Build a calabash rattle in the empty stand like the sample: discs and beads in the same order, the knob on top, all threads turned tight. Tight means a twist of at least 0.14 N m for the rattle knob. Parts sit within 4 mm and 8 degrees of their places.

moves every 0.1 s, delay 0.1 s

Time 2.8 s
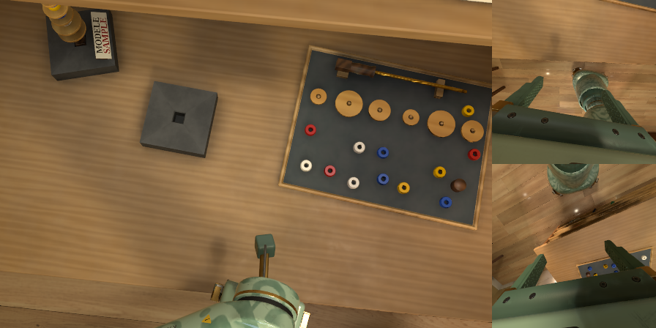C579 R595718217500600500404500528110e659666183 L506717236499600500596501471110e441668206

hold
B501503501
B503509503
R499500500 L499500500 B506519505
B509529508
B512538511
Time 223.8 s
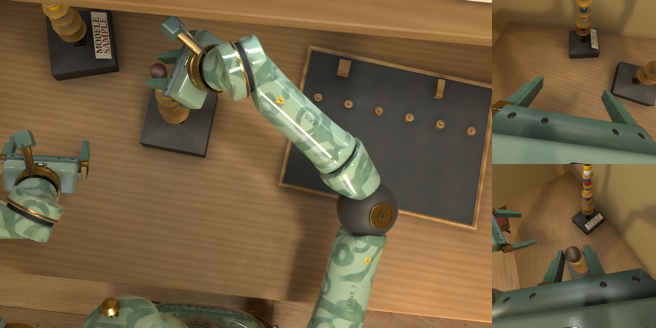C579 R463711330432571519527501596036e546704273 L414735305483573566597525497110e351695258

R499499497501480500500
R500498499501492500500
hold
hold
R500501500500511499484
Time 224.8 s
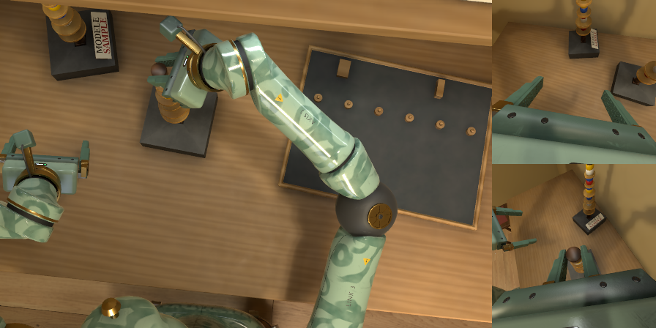C579 R463711331436572529541500591026e548703272 L414735305483573566597525497110e351694258

R501499501500553500500
R502499501500555500500
R503499500500556501500
R503499500500556501500
R503499499500549500500
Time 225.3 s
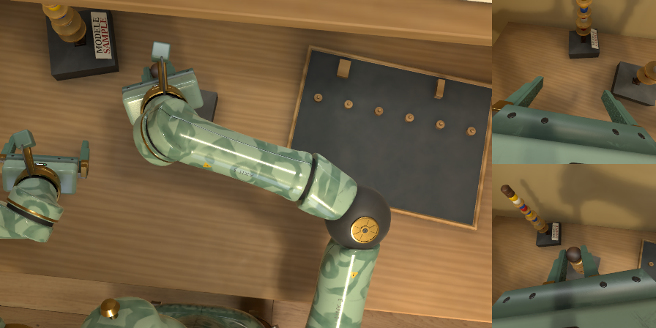C579 R464712332487571569598500519026e537687267 L414735305483573566597525497110e351694258

R502499498500539500511
R501498498501517501500
R500498498501493500500
R500500499500471500500
R498501500499455500500
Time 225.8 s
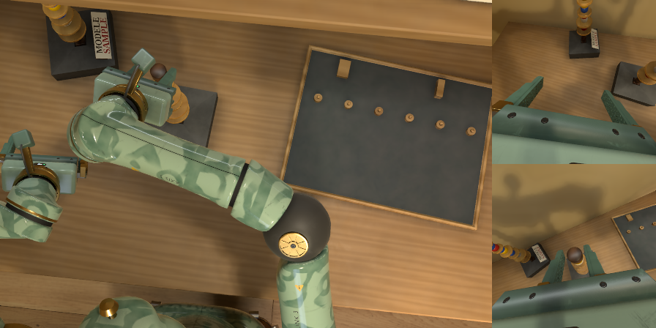C579 R465711331520571568596500472037e520681264 L414735305483573566597525497110e351694258

R497501499499446500500e564533514
R497500498500444500500
R498499498500445500500
R498499498500446501500
R498499498500447501500
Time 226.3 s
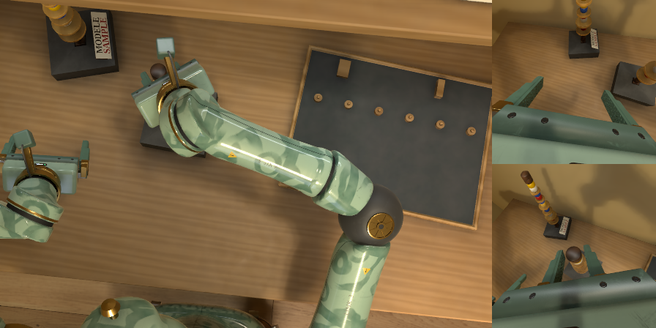C579 R463712331459572557581499559037e547696269 L414735305483573566597525497110e351694258

R498500498500449501500
R498499497500453500500
R499499497500461500500
R499499497501475501484
R499499499501499501500
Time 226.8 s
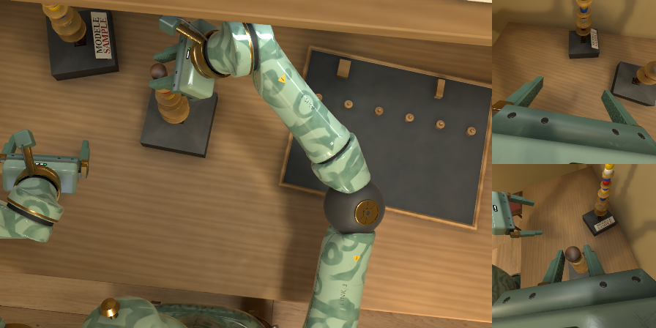C579 R463712330430572505507501600037e540702274 L414735306483573566597525497110e351694258

R501499501500521500500
R502499502500537500500
R501499501501545500500e528496492
R501499501500549500493
R501499501500551501504
